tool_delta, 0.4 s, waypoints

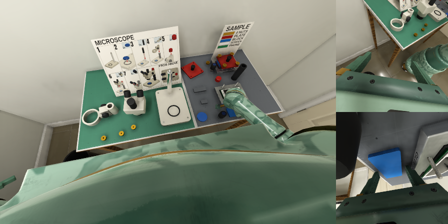R 410 601 278, 60 80 11, -19 0 98, 72. L -609 471 -23, 41 67 62, 83 1 -56, 110. Base. Camera 619, 0 92 40, 100 0 0

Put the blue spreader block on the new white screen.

R501499500500500500477 B500500500
